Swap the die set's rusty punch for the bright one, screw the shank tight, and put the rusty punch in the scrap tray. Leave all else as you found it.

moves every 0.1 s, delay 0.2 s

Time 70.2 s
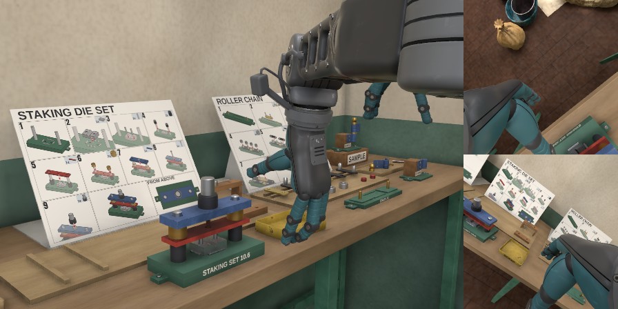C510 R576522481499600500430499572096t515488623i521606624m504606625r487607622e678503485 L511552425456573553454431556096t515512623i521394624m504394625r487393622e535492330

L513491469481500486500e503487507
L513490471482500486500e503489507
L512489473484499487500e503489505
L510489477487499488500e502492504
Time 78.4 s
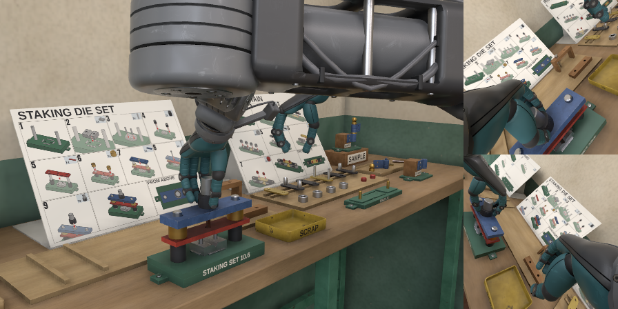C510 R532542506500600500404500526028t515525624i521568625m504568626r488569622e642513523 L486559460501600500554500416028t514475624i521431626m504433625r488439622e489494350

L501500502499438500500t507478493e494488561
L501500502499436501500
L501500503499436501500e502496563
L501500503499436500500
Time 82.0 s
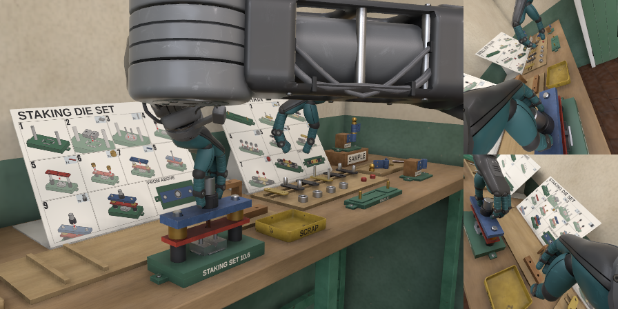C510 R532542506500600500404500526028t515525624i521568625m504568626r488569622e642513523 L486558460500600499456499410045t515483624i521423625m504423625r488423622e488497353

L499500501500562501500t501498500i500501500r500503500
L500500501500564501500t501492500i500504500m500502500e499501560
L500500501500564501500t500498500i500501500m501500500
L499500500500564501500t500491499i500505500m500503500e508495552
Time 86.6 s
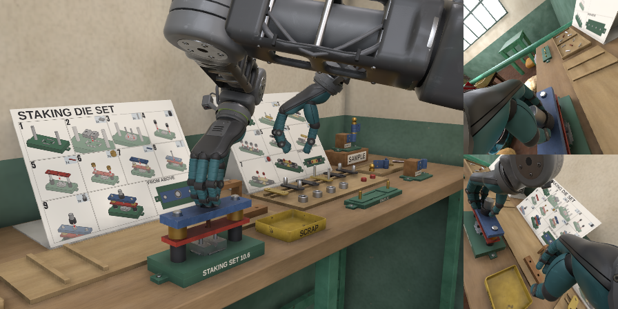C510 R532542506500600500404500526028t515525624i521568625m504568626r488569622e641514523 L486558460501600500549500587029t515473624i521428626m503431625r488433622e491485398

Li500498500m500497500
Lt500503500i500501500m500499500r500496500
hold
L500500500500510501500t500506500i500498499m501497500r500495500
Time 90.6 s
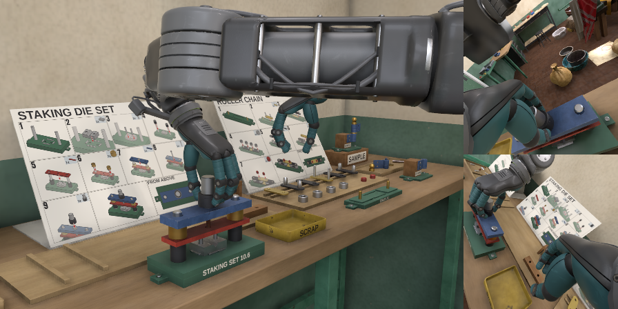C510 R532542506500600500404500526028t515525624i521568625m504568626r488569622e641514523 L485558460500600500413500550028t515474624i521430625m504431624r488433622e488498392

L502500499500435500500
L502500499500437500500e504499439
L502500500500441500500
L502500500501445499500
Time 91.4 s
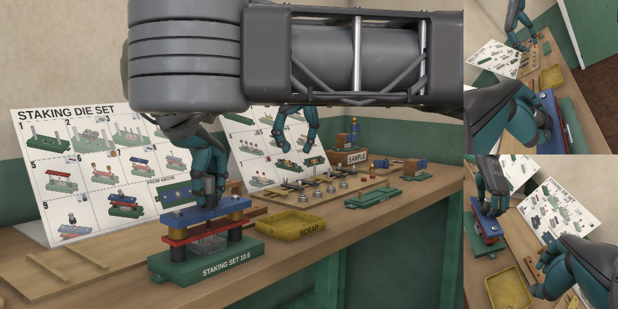C510 R532542506500600500404500526028t515525624i521568625m504568626r488569622e641514523 L486558459500600499458499409028t514474624i521430625m504431625r488434622e488498352

L502500501501461500500t505479494
L502500501500461500500
L502500501500460500500
L502500501500457500500
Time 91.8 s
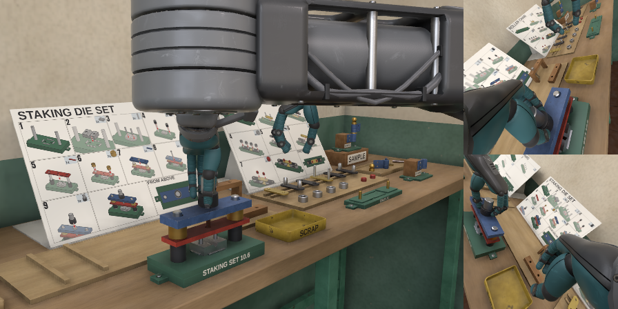C510 R532542506500600500404500526028t515525624i521568625m504568626r488569622e641514523 L486558459500600499512499401028t514474624i521430625m504431625r488434622e490497346

L502500502501454501500
L502501502500450501500
L501501502500444500500e491490550
L500501502500438500500
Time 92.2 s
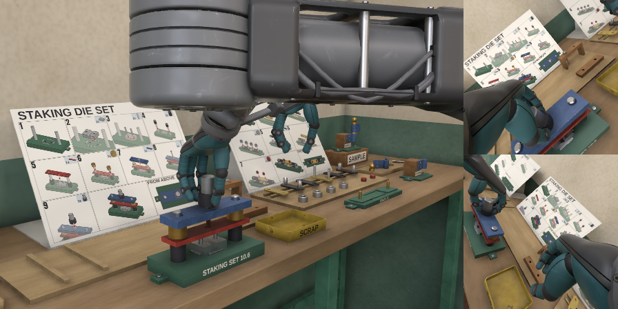C510 R532542506500600500404500526028t515525624i521568625m504568626r488569622e641514523 L486558459501600499566499425028t515473624i521430625m504431625r488434622e488497352

L500500501500436501500
L500501501500435501500e500501560
L500501501500436501500e505493557
L499501501499438500500e510478553
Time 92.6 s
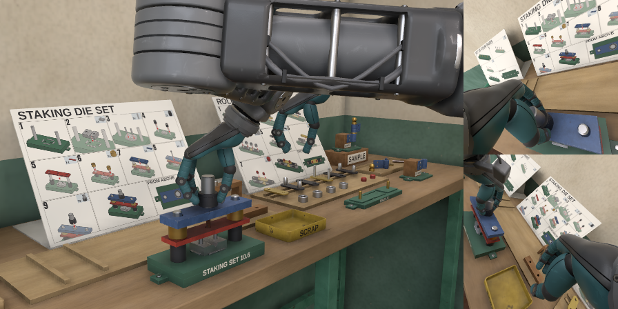C510 R532542506500600500404500527028t515525624i521568625m504568626r488569622e641514523 L486558460501600500600499497028t515473624i521430625m504431624r488434622e486494373

L499501500499441500500e514467546
L499500499499453501500t503489497i499508498m500502499e513471532
L499500499500475501500t500499500i500501500m500501500
L499500499500492501500t500502500i500498500m500498500r500498500
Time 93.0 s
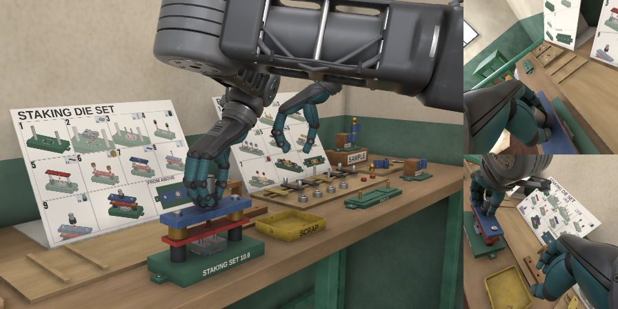C510 R532542506500600500404500527028t515525624i521568625m504568626r488569622e641514523 L486558460501600500567499574028t516473624i521429625m504431624r488434622e489487393

Lt499504500i500496500m500496500r500495500
Lm500496500
Lt500501500i500498500m500499500
Lt500502500m500500501r500495500
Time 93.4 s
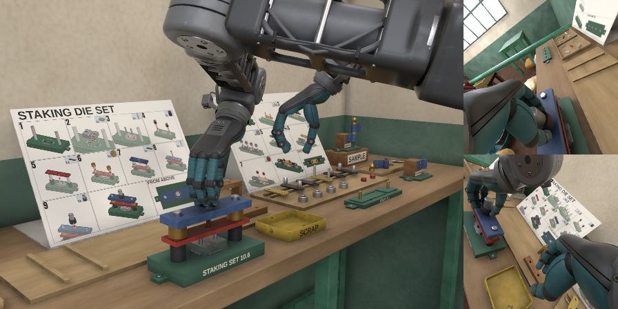C510 R532542506500600500404500526028t515525624i521568625m504568626r488569622e641514523 L486558460500600500549500587033t516477624i521427625m504429624r488432622e491484397

L500500500i500501500r500496500
L500500500500509500500t500505500i500498500m500496500r500494500
L500500500500529500500e498492487
L500500500500547500500
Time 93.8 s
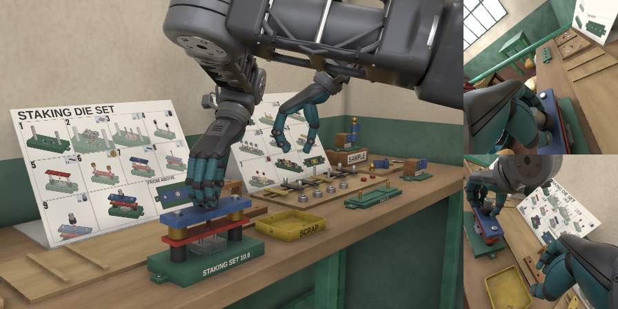C510 R532542506500600500404500526028t515525624i521568625m504568626r488569622e641514523 L486558460500600500549500587037t515479624i521425625m503427625r488426622e491484397

L501500500500558500500e494490463
L501500499500562500500
L501500499500563500500
L501500499500563500500
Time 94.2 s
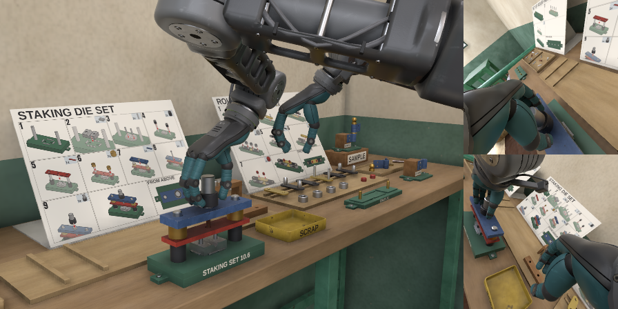C510 R532542506500600500404500526028t515525624i521568625m504568626r488569622e641514523 L486558460500600500588500547044t515483624i521423625m503424625r488423622e489481389

L501500499500562500500
L500500499501559500500
L499500499501553500500
L499499500501547500500
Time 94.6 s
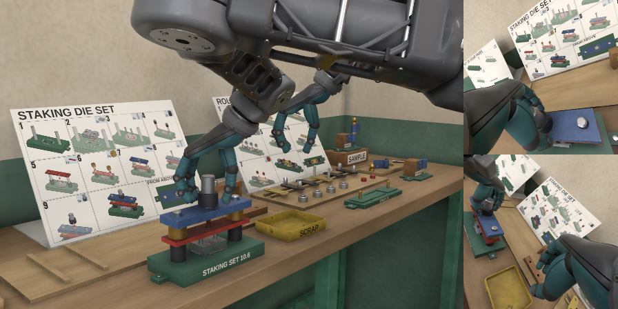C510 R532542506500600500404500526028t515525624i521568625m504568626r488569622e641514523 L486558460500600499592499461044t515483624i521423625m503423625r488423622e487485365

L499499500501543500500
L498499500501540500500
L498500499500538500500
L499500500500538500500
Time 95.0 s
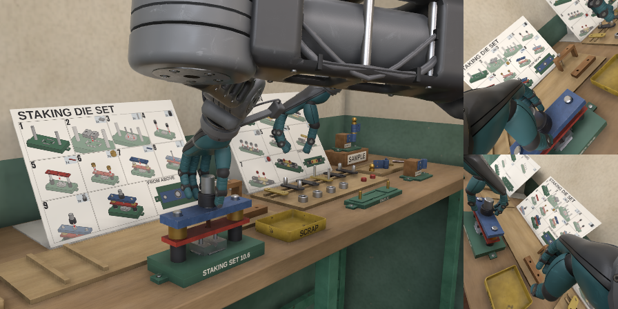C510 R532542506500600500404500526028t515525624i521568625m504568626r488569622e641514523 L487558460500600500546500411044t515483624i521423625m503423625r488423622e489491349

L499500500500538500500e498506504
L499500500500538500500
L500500500500538500500e495510513
Re501501500 L500499501500542500500e493516521
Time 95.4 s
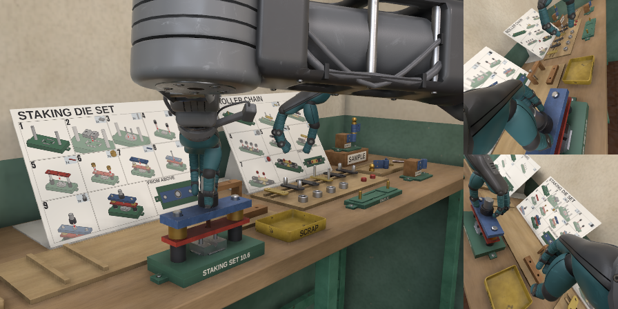C510 R532542506500600500404500526028t515525624i521568625m504568626r488569622e641514523 L486558459500600500494500400044t515483624i521423625m503423625r488423622e489493348

L500501500500548500500
L500501500500553500500
L500500501500558501500
L500500501500562501500t500497500i500501500r500503500
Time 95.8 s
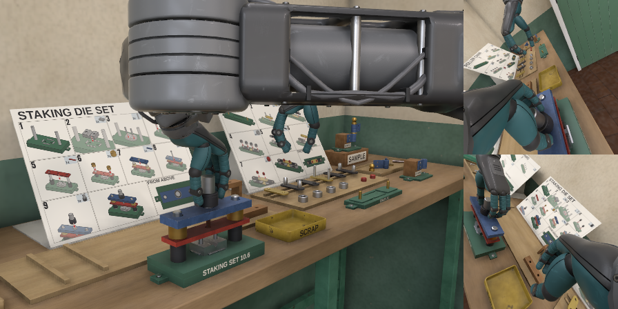C510 R532542506500600500404500526028t515525624i521568625m504568626r488569622e641514523 L486558459500600499439500421044t515483624i521423625m503423625r488423622e487499356

L499500501500564500500t500491499i500505499m501502500e500502561
L499500501500564500500t500497500i500502500m501500500
L499500501500564501500t500490499i500506499m500503500e507496554
L500500500500563502500t500503501i500500501m500502501
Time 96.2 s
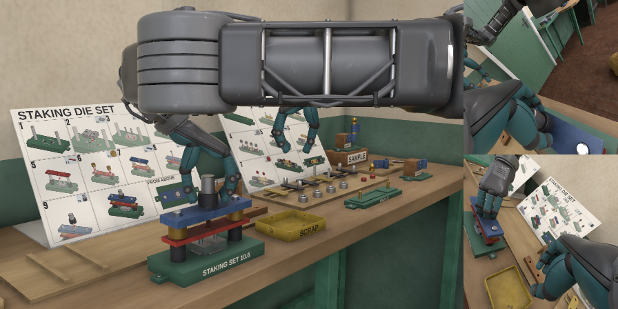C510 R532542506500600500404500527028t515525624i521568625m504568626r488569622e641514523 L486558459501600500400501493040t515480624i521425625m504424625r488425622e486501378

L500500501499559502500i500499500e509488536
L500500500499548502500t499503500i500504500m500508500r500505500e507484525
L499499500499527502500m500505500
Lm500506500r500505500
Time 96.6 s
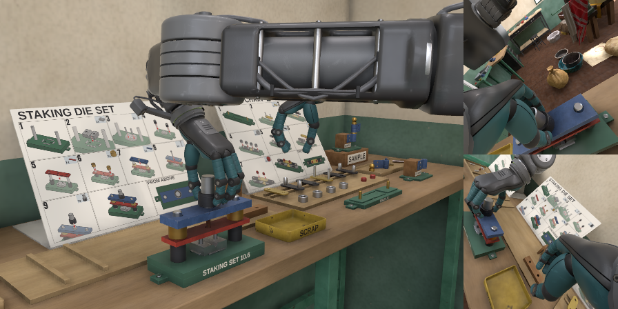C510 R532542506500600500404500526028t515525624i521568625m504568626r488569622e641514523 L486558459502600501430501572037t515479625i521427625m504426626r488425622e489499396

L499500500500501501500t500499500i500499500m500502500r500507500
Lt501494499i500502499m500501499
Lt501486498i500506499m500503499
L499500500t502480495i500511497m500505498
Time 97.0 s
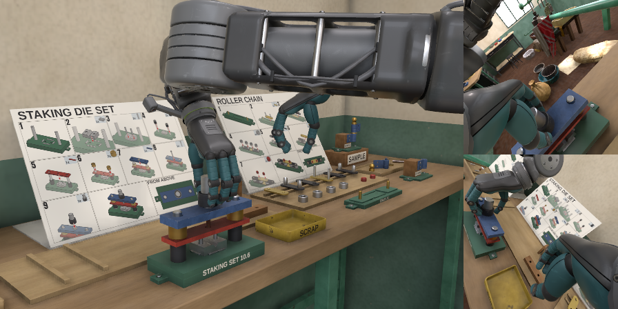C510 R532542506500600500404500526028t515525624i521568625m504568626r488569622e641514523 L486558459500600500449500586033t515480624i521431625m504433626r488432622e490496399

Lt502480495i499512497m500506498
Lt502479494i499514496m500508497r500502500
Li499514497
hold
Lm501507498
hold
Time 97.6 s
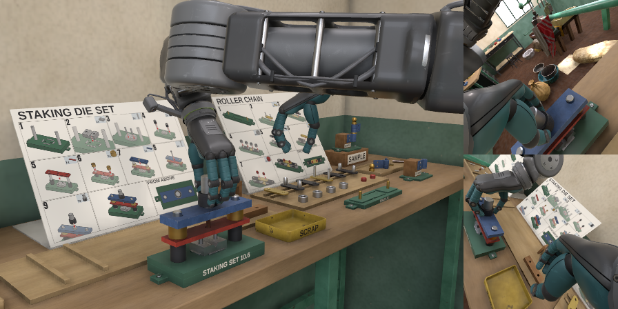C510 R532542506500600500404500526028t515525624i521568625m504568626r488569622e641514523 L486558460500600500449500586028t515475624i521431625m504433625r488438622e490496399

L500500500500492500500
L500500500500473500500
L500500499501454500500e494502478
L500500499501443500500
L500500499500438499500
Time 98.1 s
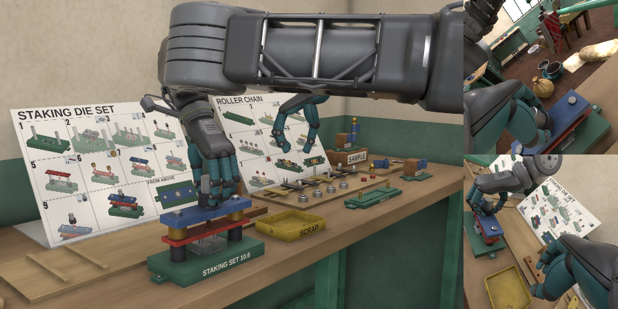C510 R532542506500600500404500526028t515525624i521568625m504568626r488569622e641514523 L486558460500600500437500577028t515475624i521431625m504433625r488438622e489497397

L500500499500436499500e493502448
L501499499500436499500
L501499499501436500500
L501500499501438500500e504499441
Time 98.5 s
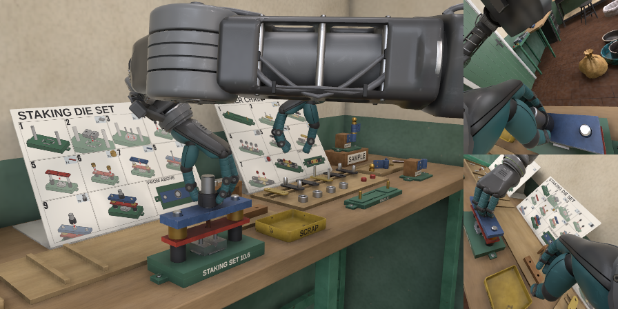C510 R532542506500600500404500526028t515525624i521568625m504568626r488569622e641515523 L486558459499600499400500504028t514475624i521432625m504433625r488438622e486498382

L501499499501443500500
L502499499501447499500t505479494
L502500499501453499500
L502500499501458500500
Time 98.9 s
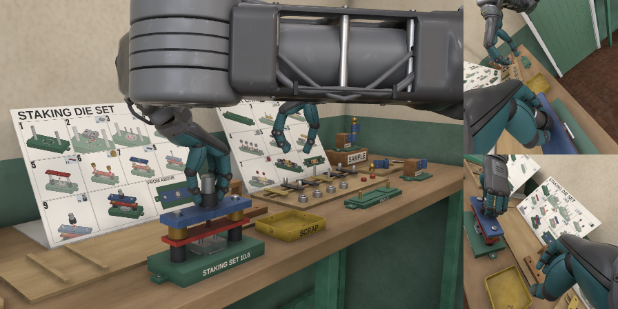C510 R532542506500600500404500526028t515525624i521568625m504568626r488569622e641515523 L486558459499600499432499427028t514475624i521432625m504433625r488438622e487497359

L502500500500461500500
L502500500500462500500e504497489
L503500500500462500500
L503500500500461501500
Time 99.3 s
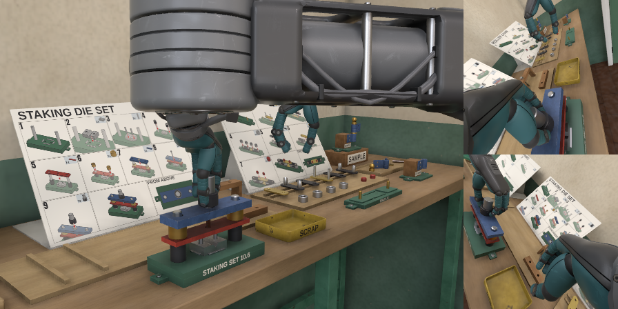C510 R532542506500600500404500526028t515525624i521568625m504568626r488569622e641515523 L486558459500600500487500401028t514475624i521431626m504433625r488438622e489498348

L503500500500460500500
L503500500500458500500
L503500501500455500500
L502500501499450500500
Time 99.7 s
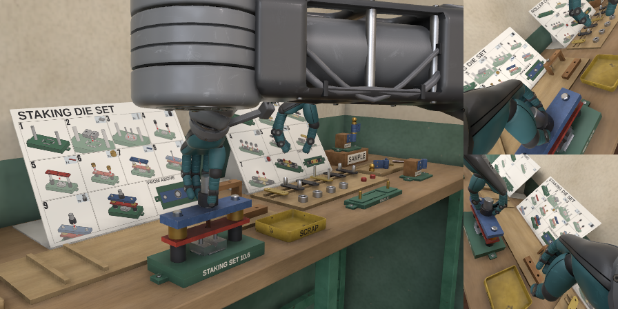C510 R532542506500600500404500526028t515525624i521568625m504568626r488569622e641515523 L486558459501600500541500409028t514475624i521431626m504433625r488438622e489497347

L502501501499443500500e491489553
L502501501499438501500t505480494m500508497
L501500501499436501500
L501500502499436500500e501500563
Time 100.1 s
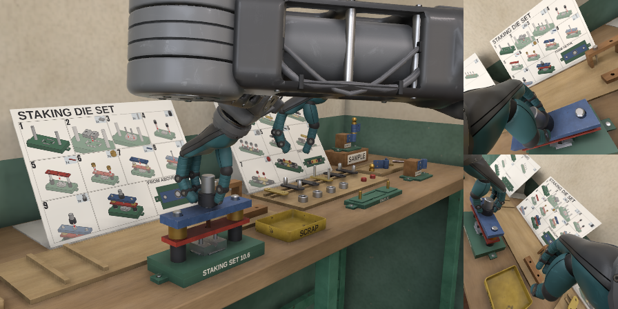C510 R532542506500600500404500526028t515525624i521568625m504568626r488569622e641515523 L486558460501600500590499457028t514475624i521431626m504433625r488438622e486495361

L501501502499437500500e505495557
L501501501498439500500e510481552
L500500501498442500500e514470546
L500499501499456500500e513472532
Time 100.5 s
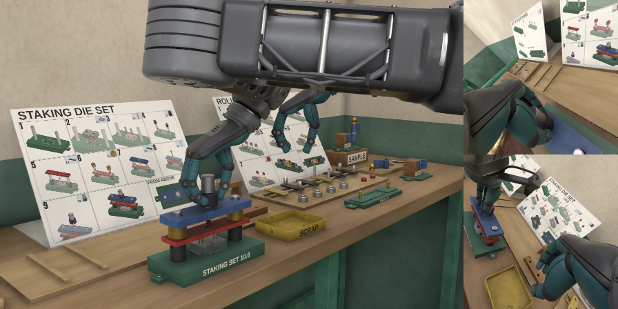C510 R532542506500600500404500526028t515525624i521568625m504568626r488569622e641514523 L486558460501600501590499543028t516475624i521431626m504433625r488438622e487493384

L500497501500477500500
L500495500
L500493500
L499493501t501480494i500515495m500506498
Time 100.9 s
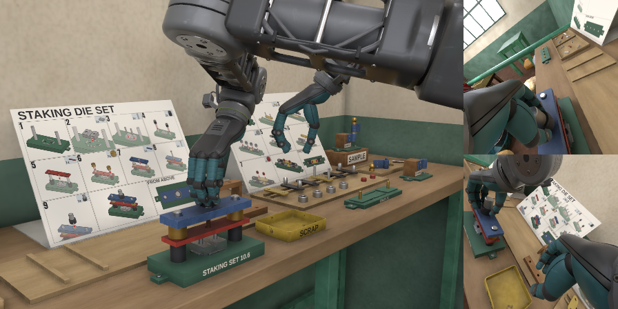C510 R532542506500600500404500526028t515525624i521568625m504568626r488569622e641515523 L486557460500600500549500587028t517475624i521431626m504433625r488438622e491484397

hold
L500498500
hold
Lt500480495m501503500
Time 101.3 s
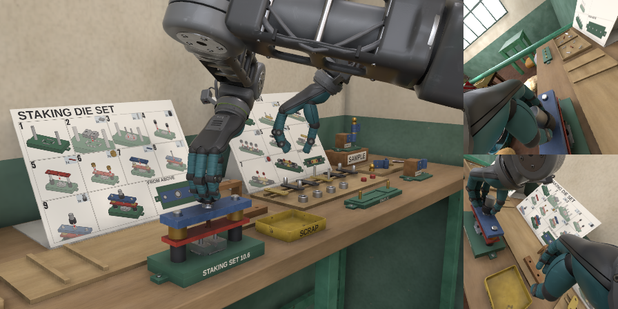C510 R532542506500600500404500526028t515525624i521568625m504568626r488569622e641514523 L486555460500600500549499587027t517475624i521431625m503435625r488438622e491483397

hold
hold
hold
L500489499e502490499
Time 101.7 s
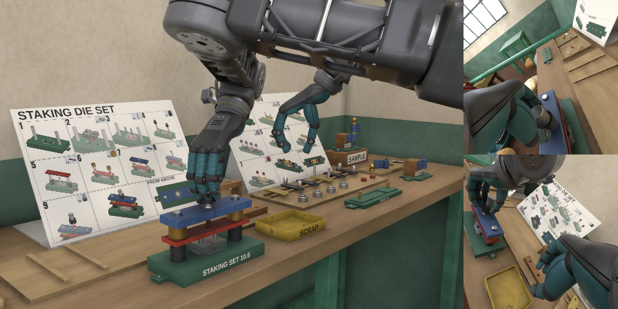C510 R532542506500600500404500526028t515525624i521568625m504568626r488569622e641514523 L486555460500600500549500587025t515474624i522431625m504437625r488438622e491483397

L499481497500503501500e504480495
L492480490501515501500e500480480
L483487482501528501500e495488463
L478493476502535500500e491498448
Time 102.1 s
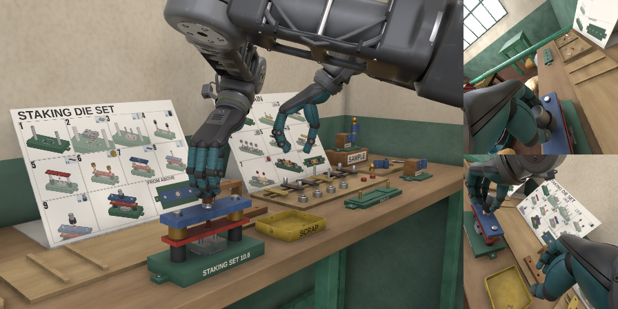C510 R532542506500600500404500526028t515525624i521568625m504568626r488569622e641514523 L486552459500600500550500587025t515474624i522430625m504436625r488438622e492479396

R499501498 L477497476503538500500e492507441
R493501493 L477499476503538501500
R485503484 L477500477503538501500t503481494i498517495m500502499
R473504472 L476500477503538501500e503532431
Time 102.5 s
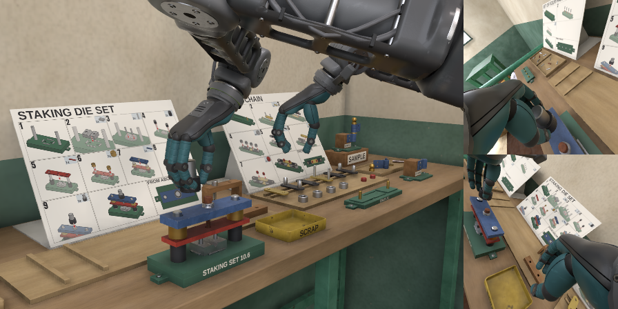C510 R532542506500600500404500526028t515525624i521568625m504568626r488569622e641514523 L478548451501600503583497556025t515474624i522430625m504436625r488438622e489477377

R464506462 L476499476503539501500e510538430
R457507456 L475499475502539501500
R454508452 L475500476503538501500
R453507452 L475505476503538501500
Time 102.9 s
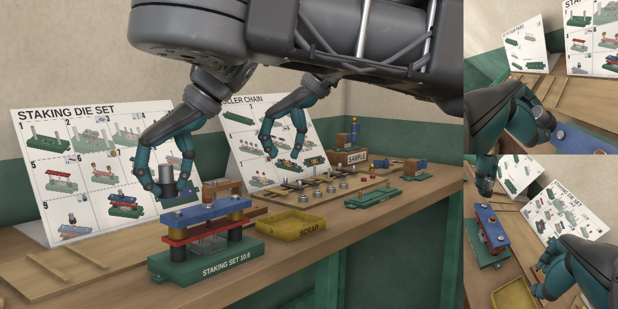C510 R522543496500600500404500526028t515525624i521568625m504568626r488569622e630514518 L469549442503600507600497505025t515474624i521430625m504436625r488438622e490489350

R455508453e455484463 L475512476503537501500
R461507460e464476467 L477527477502531501500
R467506467e471473470 L479542480502523501500
R473506473e475481471 L483550484501516501500
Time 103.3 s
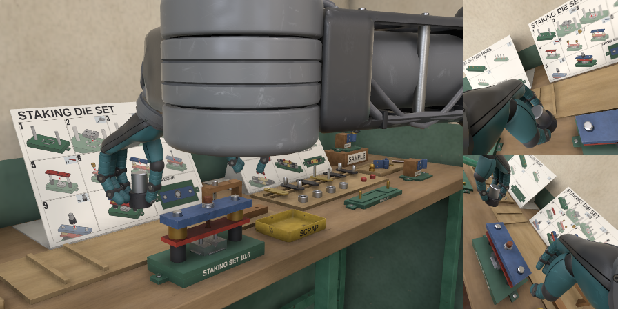C510 R503547476501600499404501526028t515525624i521568625m504568626r488569622e610511504 L459551432506600508588499453025t515474624i521430625m504437625r488438622e498502328

R475506475e478491470 L487548487501511501500
R479506479 L490537491501507501500
R483504483 L493525494501505500500
R490502491 L497513497
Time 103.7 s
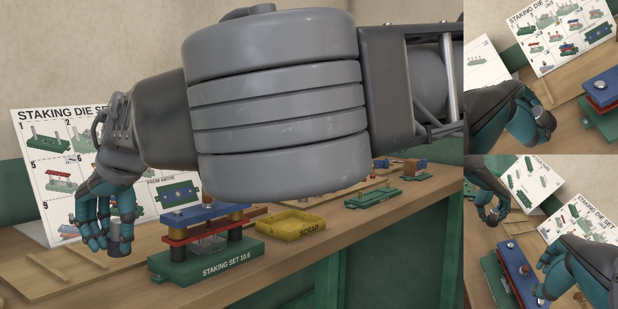C510 R491550464501600500404501526028t515525624i521568625m504568626r488569622e599504492 L452569425506599508573501432025t515474624i521430625m504437625r488438622e502506323

L499504499
R500500500
hold
hold
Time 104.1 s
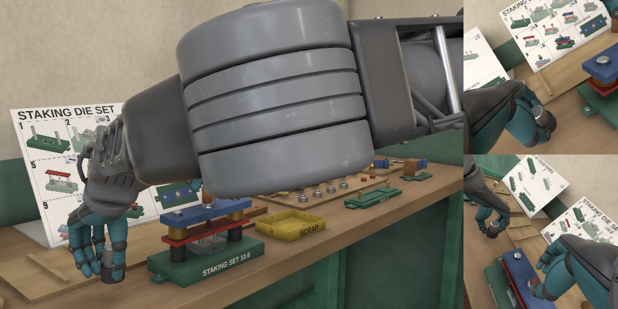C510 R486551459500600500404501526028t515525624i521568625m504568626r488569622e595504486 L450577423507599508570501429025t515474624i521430625m504437625r488438622e502506324

hold
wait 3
L499498500m500501500
hold
hold
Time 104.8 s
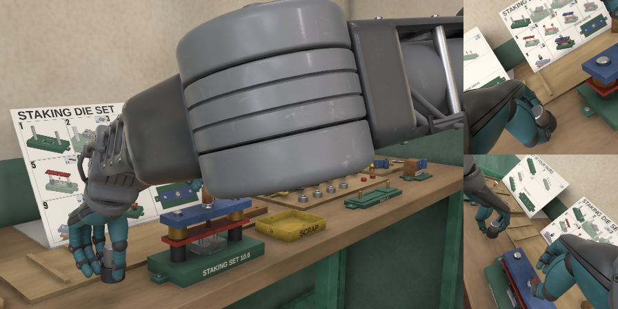C510 R486551459500600500404500526028t515525624i521568625m504568626r488569622e595504486 L450576424507599508570501429025t515474624i521430625m504437625r488438622e502506324

hold
R500506501 L500504500t502482495i500515496m501500500
R501512501 L500509500t502484495i500514496
R501515502 L500513500t502484496
R501513502 L500513500t502485496i499515496
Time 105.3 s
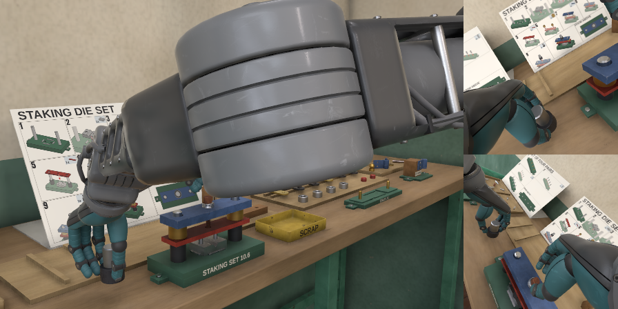C510 R486552460500600500404500526028t515525624i521568625m504568626r488569622e595504486 L450577424507599508570501429026t515474624i521430625m504436625r488438622e502506324

R500508501 L500513500t502486496
L500510500
L500506501
Li499514496
